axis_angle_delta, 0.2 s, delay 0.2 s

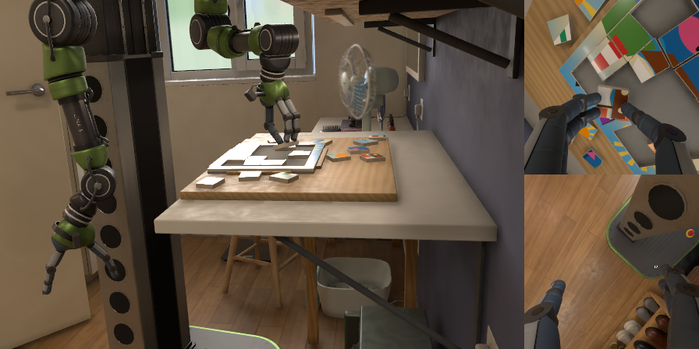R -105 -266 669, -8 11 -99, 67 74 3, 126, tips 0 -75 146, 12 74 147, -12 74 147. L 293 58 941, 26 -18 -95, -78 54 -32, 27, tips 0 22 145, 12 -23 147, -12 -23 147. Base. Camera 669 -1126 1166, -34 91 -25, 94 33 -5

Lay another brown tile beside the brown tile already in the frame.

right position: 0.0 0.0 0.0; index: 0.0 0.0 0.0; middle: 0.0 0.0 0.0
left position: -6.1 1.6 -1.1; rotation: 0.07 0.29 0.95 41.1; gripper: 1.2; thumb: 0.0 -1.4 -0.5; index: 0.0 1.1 -0.3; middle: 0.0 1.1 -0.3
base: 0.0 0.0 0.0
